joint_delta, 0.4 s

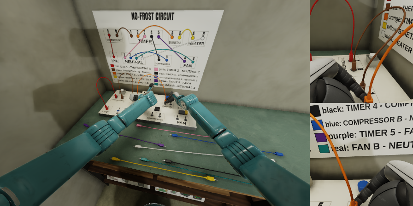R joints 56 7 -43 60 25 -42 72, 696 -20 61, 24 67 -70, 94 -34 0, 0, tips 12 36 125, 17 56 126, 7 45 64. L joints 60 -1 -45 47 -22 -82 142, 709 181 59, 72 0 -70, 0 -100 -1, 0, tips 16 -38 124, 17 -58 126, 6 -45 63. Torso joints 322. Base. Camera 145 8 525, 75 7 -66, 10 -100 0

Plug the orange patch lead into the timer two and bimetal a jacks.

R498488495459498531490500t506536483i506466481m500500499 L513496458447532529536500t503470485i505532483m501500500 B500500500
